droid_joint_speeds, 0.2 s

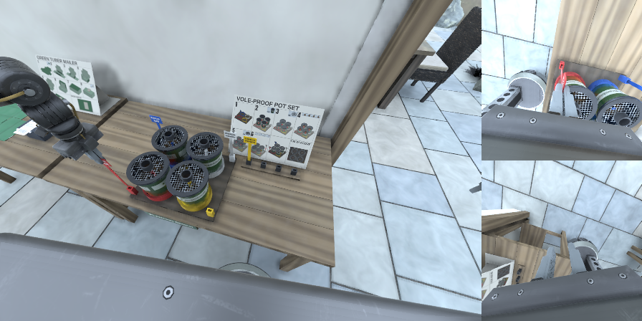R joints 113 9 103 102 69 20 44, 411 -578 341, 0 0 -100, -91 -42 0, 26. L joints 124 71 -136 103 -75 7 21, 418 548 266, 0 0 -100, 99 -13 0, 1. Torso joints 824. Base. Camera 124 11 752, 60 9 -80, 14 -99 0

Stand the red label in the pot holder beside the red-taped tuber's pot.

[0.00, -0.01, 0.00, 0.00, 0.00, 0.00, 0.01, 0.77, -0.02, -0.01, -0.01, -0.02, 0.03, 0.00, -0.01, 1.00, 0.000, 0.000, 0.000, 0.00]
